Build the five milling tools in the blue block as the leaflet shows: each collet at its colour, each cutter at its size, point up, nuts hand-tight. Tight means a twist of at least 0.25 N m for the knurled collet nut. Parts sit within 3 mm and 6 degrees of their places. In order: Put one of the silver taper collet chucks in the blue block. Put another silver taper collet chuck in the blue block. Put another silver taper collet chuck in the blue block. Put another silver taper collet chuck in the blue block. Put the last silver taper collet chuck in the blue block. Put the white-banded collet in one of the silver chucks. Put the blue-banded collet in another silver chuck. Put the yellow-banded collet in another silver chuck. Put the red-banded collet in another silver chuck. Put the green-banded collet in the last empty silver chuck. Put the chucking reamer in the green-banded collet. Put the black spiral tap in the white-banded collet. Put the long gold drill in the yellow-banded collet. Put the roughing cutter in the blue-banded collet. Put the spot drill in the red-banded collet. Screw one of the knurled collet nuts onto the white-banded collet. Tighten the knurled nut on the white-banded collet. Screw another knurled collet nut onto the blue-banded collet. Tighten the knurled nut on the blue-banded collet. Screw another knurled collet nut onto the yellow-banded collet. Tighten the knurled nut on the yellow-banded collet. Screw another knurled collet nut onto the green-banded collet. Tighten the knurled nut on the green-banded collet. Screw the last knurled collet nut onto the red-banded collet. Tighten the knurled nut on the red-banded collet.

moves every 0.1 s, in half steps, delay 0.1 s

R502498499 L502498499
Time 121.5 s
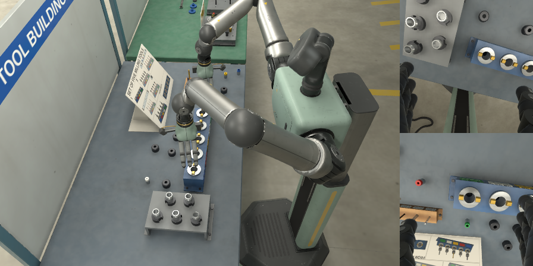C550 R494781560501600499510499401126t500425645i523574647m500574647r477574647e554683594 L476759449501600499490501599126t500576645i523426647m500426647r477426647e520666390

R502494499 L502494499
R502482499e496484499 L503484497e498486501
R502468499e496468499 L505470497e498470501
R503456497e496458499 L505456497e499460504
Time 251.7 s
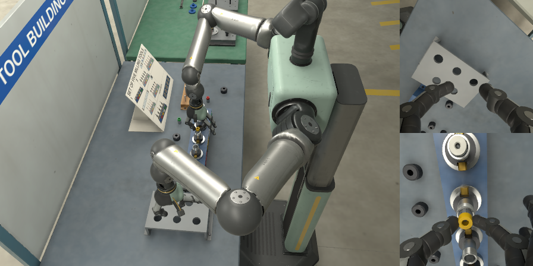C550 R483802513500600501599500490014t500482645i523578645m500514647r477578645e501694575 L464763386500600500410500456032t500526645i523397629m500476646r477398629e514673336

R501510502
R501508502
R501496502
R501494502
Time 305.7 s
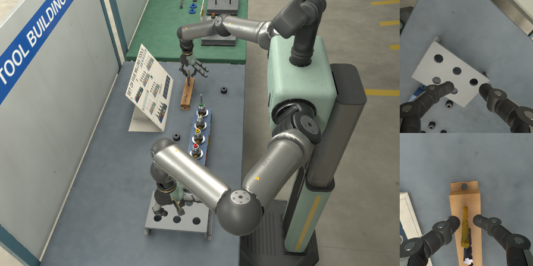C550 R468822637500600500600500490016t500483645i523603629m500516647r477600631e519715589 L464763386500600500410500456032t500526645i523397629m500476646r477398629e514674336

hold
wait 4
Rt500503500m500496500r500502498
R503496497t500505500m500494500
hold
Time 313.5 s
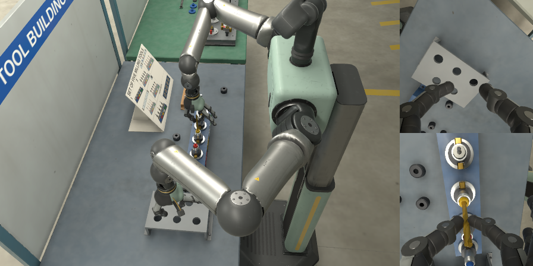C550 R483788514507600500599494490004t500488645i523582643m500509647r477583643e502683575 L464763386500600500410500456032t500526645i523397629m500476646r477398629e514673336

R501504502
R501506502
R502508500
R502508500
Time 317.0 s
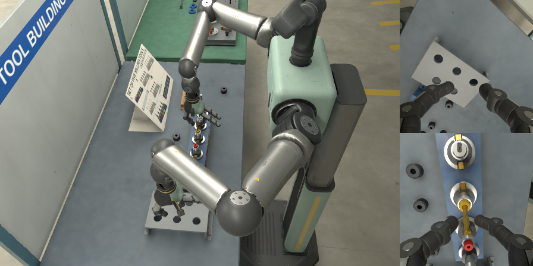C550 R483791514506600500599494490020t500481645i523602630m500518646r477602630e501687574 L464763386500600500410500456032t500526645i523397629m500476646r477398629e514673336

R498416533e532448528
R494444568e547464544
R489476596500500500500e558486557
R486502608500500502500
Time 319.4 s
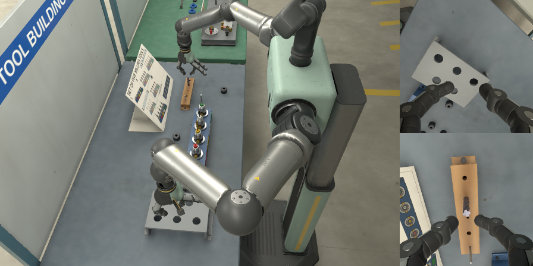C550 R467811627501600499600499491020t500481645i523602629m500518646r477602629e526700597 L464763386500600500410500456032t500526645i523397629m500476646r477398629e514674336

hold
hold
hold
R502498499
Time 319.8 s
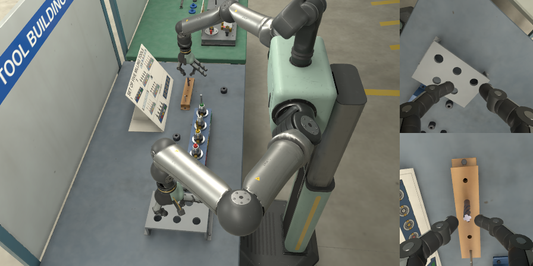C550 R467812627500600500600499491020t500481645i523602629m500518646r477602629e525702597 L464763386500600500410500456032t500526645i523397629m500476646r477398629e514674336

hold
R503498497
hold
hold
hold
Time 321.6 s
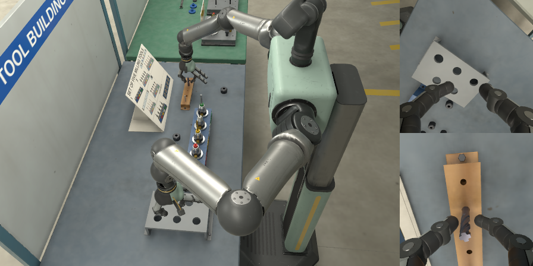C550 R467824625500600500600500491020t500481645i523602629m500518646r477602629e523709594 L464763386500600500410500456032t500526645i523397629m500476646r477398629e514674336

Rt500506500m500495500
Rt500506500m500495500
Rt500503500m500495500
Rt500503498m500495498
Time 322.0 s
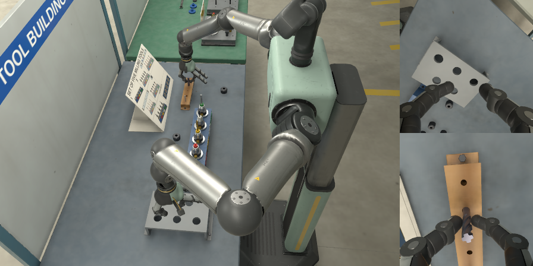C550 R467824626500600500600500491009t500487646i523602629m500514647r477602629e523709594 L464763386500600500410500456032t500526645i523397629m500476646r477398629e514674336

Rt500505497i500495504m500491496r500494505
Ri500494505m500492496
Rt500507498i500494505m500491497r500494505
Rt500507498i500494505r500494505
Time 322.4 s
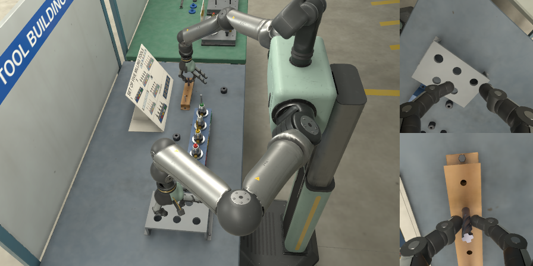C550 R467824626500600500600500491008t500487645i523599632m500512646r477598633e523709594 L464763386500600500410500456032t500526645i523397629m500476646r477398629e514674336

Ri500494505m500491497r500493505
Ri500493505r500493505
R502494499i500496503
R502484499i500499501r500495503
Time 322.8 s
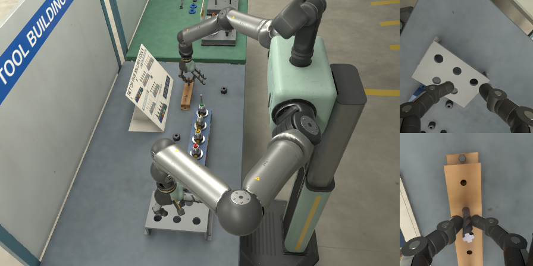C550 R467824626500600500600500491008t500488645i523592638m500513647r477591638e523709594 L464763386500600500410500456032t500526645i523397629m500476646r477398629e514674336

R502470499i500499501
R503450497i500500499r500497502
R503428497r500497502
R502408490
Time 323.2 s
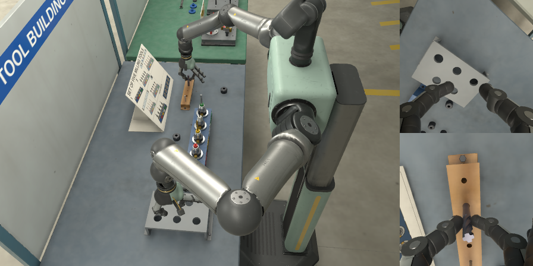C550 R467818626500600500600500491008t500488645i523590639m500513647r477587641e525705596 L464763386500600500410500456032t500526645i523397629m500476646r477398629e514674336

R503396480i500495503r500499500
R504398458i500493504
R505412435
R506432415i500495502r500498501e521466507
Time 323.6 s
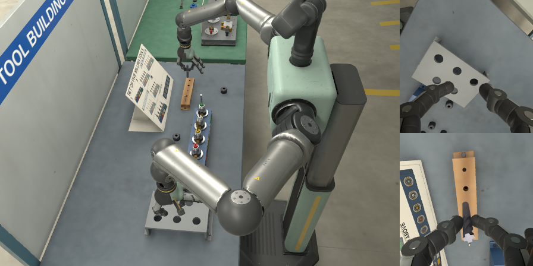C550 R468796620499600500600501491008t500488645i523585641m500513647r477585642e535692603 L464763386500600500410500456032t500526645i523397629m500476646r477398629e514674336

R507450401
R507466395
R506478390
R508486389
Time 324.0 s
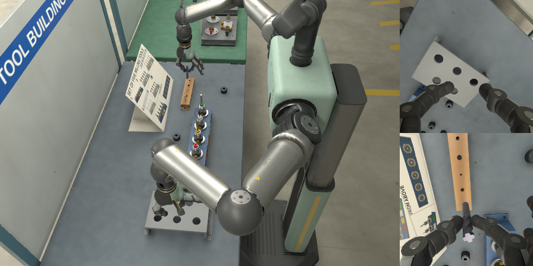C550 R469787601499600501600501491008t500488645i523582643m500513647r477583643e539688604 L464763386500600500410500456032t500526645i523397629m500476646r477398629e514674336

R509488385
R509488387e467490484
R508490389498502500500e462486480
R507488384
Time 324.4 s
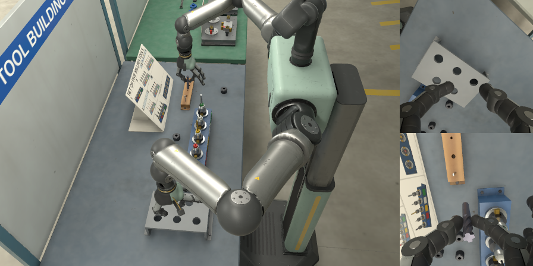C550 R471784578500600501600500491008t500488645i523581643m500513647r477583643e535687602 L464763386500600500410500456032t500526645i523397629m500476646r477398629e514674336

R509488387498500500500
R508488389
R509490387e438482458
R509490385e432472449
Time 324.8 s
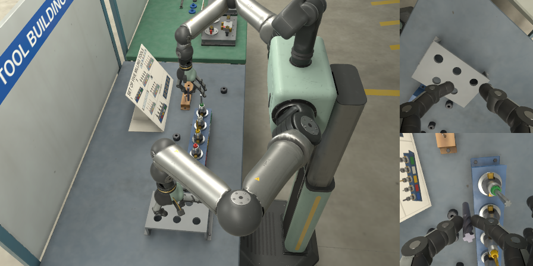C550 R472782550500600501599500490008t500488645i523581643m500513647r477583643e522684595 L464763386500600500410500456032t500526645i523397629m500476646r477398629e514674336

R508488389498500500500e435476445
R508488389
R510488389
R511490387e435484427
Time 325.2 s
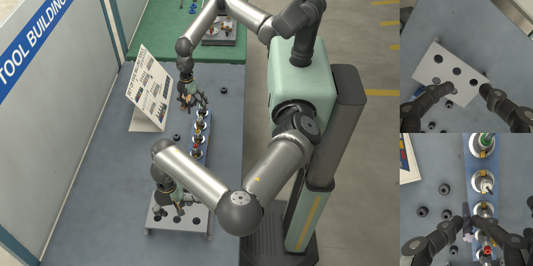C550 R474780529500600501599500490008t500488645i523581643m500513647r477583643e512681586 L464763386500600500410500456032t500526645i523397629m500476646r477398629e514674336

R509490387498500500500e437472413
R508488389e443478412
R510488391e449494412
R510488389e453500406
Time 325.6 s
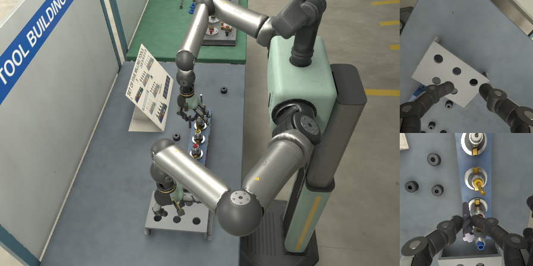C550 R476778502500600500599500489008t500488645i523581643m500513647r477583643e496676563 L464763386500600500410500456032t500526645i523397629m500476646r477398629e514674336

R510490389e459502408
R512492392e465502405
R510496400498500500500
R508506424
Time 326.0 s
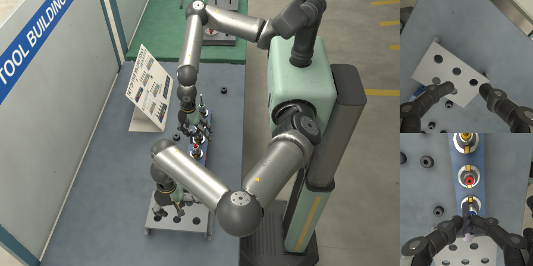C550 R477777481500600501599500489008t500488645i523581643m500513647r477583643e490676547 L464763386500600500410500456032t500526645i523397629m500476646r477398629e514674336

R507516452
R505512481
R503502497
R501498502
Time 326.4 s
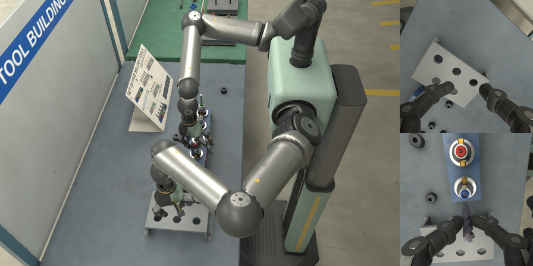C550 R478779468500600500599500490008t500488645i523582643m500513647r477583643e487679536 L464763386500600500410500456032t500526645i523397629m500476646r477398629e514674336

hold
R501500502
R499514504497500495500
R497528505496500493500
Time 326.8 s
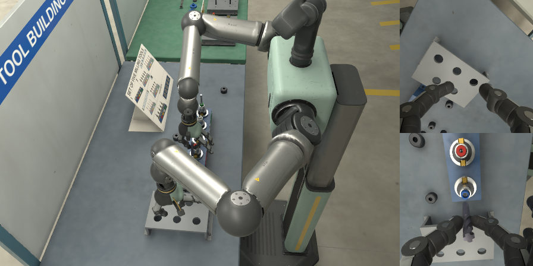C550 R478779468500600500599500490008t500488645i523582643m500513647r477583643e487680537 L464763386500600500410500456032t500526645i523397629m500476646r477398629e514674336

R496536507496500493500
R498536508495500495500
R501528504497500497500
R503518503
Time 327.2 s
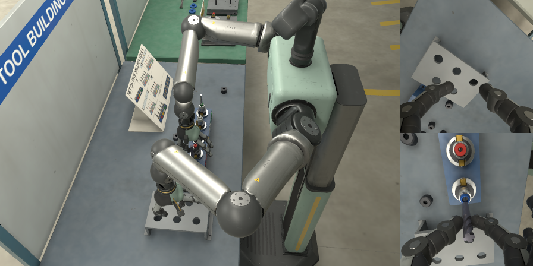C550 R477787469506600496599494490008t500488645i523581643m500513647r477583643e486686538 L464763386500600500410500456032t500526645i523397629m500476646r477398629e514674336

R504508501
hold
R501498502
Rt500505498m500490496
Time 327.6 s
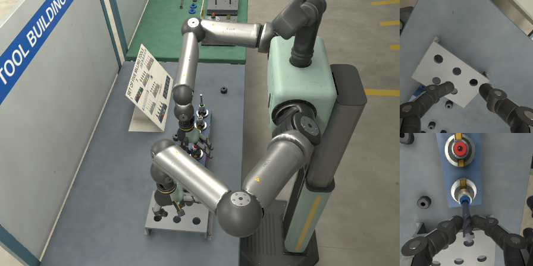C550 R477789469506600496599494490008t500488645i523582643m500513647r477583643e486687538 L464763386500600500410500456032t500526645i523397629m500476646r477398629e514674336

hold
hold
R503498503
R503498505
hold
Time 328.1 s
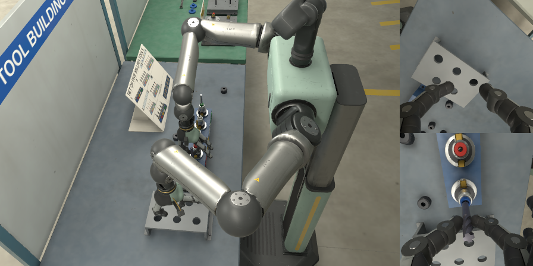C550 R477789470506600496599494490008t500487645i523582643m500513647r477583643e486687538 L464763386500600500410500456032t500526645i523397629m500476646r477398629e514674336

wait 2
R504500501
R504502499
R504502499
R504502501
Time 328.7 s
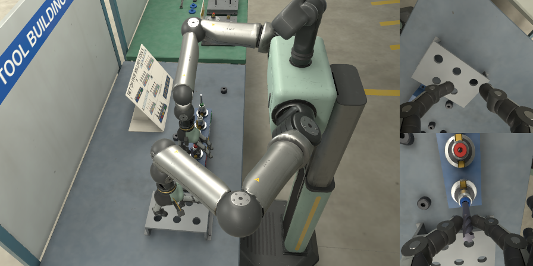C550 R477790469506600496599494490008t500487645i523582643m500513647r477583643e486687538 L464763386500600500410500456032t500526645i523397629m500476646r477398629e514674336

R504502501
R504504501
R501504502
R501504502
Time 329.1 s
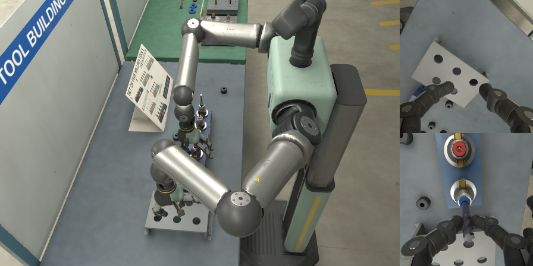C550 R478790469506600496599494490008t500487645i523581643m500513647r477583643e486688538 L464763386500600500410500456032t500526645i523397629m500476646r477398629e514674336

R504504501
R504506501
R503508503
R501508502
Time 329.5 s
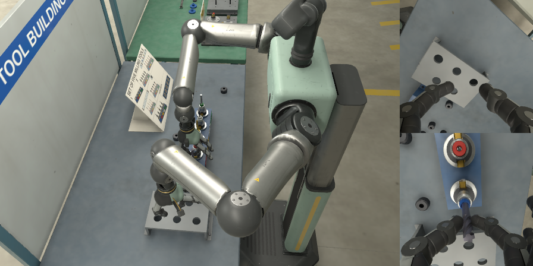C550 R478792469506600496599494490008t500487645i523582643m500513647r477583643e486689538 L464763386500600500410500456032t500526645i523397629m500476646r477398629e514674336

R501508502
R504508501
R504508501
R501510502
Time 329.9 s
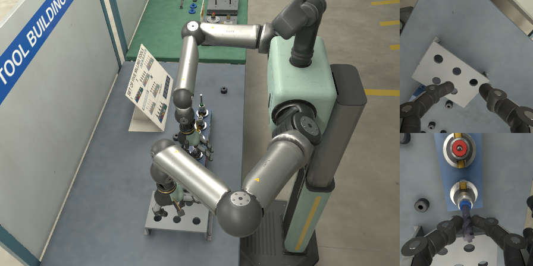C550 R478794469506600496599494490008t500487645i523582643m500513647r477583643e486690537 L464763386500600500410500456032t500526645i523397629m500476646r477398629e514674336

R501510502
R503508503
R503508503
R501508502
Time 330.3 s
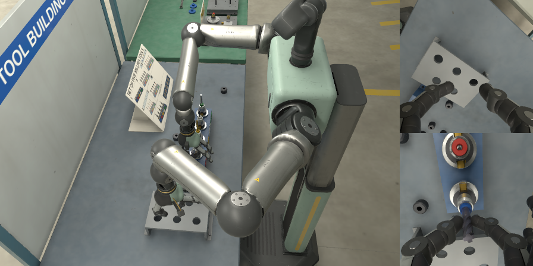C550 R478796469506600496599494490008t500487645i523582643m500513647r477583643e486691537 L464763386500600500410500456032t500526645i523397629m500476646r477398629e514674336

R502508500
R502508500
R502506500
R503502503
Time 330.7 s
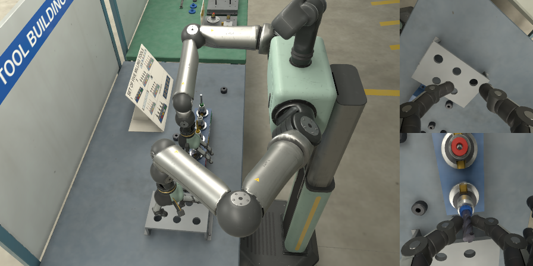C550 R477799469506600496599494490008t500487645i523582643m500513647r477583643e485693537 L464763386500600500410500456032t500526645i523397629m500476646r477398629e514674336

hold
hold
hold
Rt500503499m500494498
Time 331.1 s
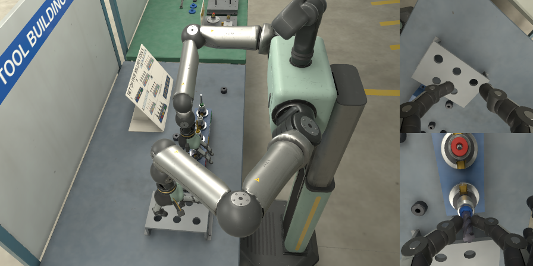C550 R478799469506600496599494490007t500488645i523581643m500513647r477583643e485693537 L464763386500600500410500456032t500526645i523397629m500476646r477398629e514674336

Rt500499500m500499500
Rm500501500
Rt500499500
Rt500499500m500501500
Rt500499500m500501500
Rt500494500i500501499m500505500r500501499
Ri500510495r500510494
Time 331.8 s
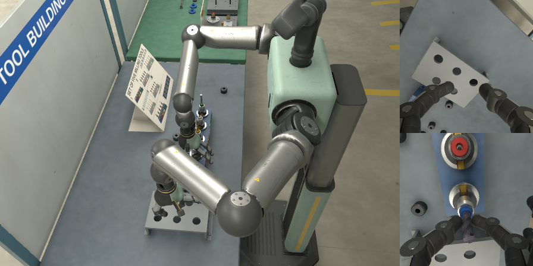C550 R478799469506600496599494490012t500485645i523582643m500515647r477583643e485693537 L464763386500600500410500456032t500526645i523397629m500476646r477398629e514674336

Ri500515491m500503500r500513491
Rr500515490
Ri500511492r500510492
Ri500508494r500507495
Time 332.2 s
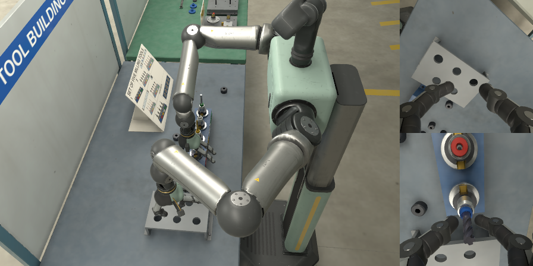C550 R478799469506600496599494490020t500480645i523594636m500518647r477594636e485693537 L464763386500600500410500456032t500526645i523397629m500476646r477398629e514674336

R502484500r500505496e501488496
R502460500i500503497e500468502
R502436511 Le495502503
R499422529
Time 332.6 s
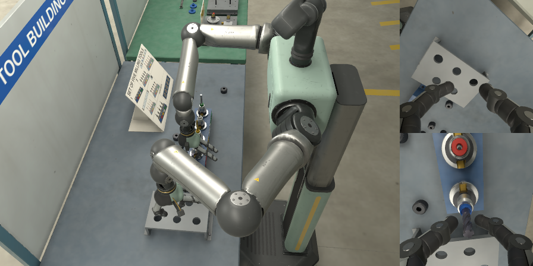C550 R477795469506600496599494490021t500480645i523601630m500518647r477602630e486690537 L464763386500600500410500456032t500526645i523397629m500476646r477398629e513673336

R497428555i500501499
R492452584
R491480605502500500500e530476581
R489492613e535484585
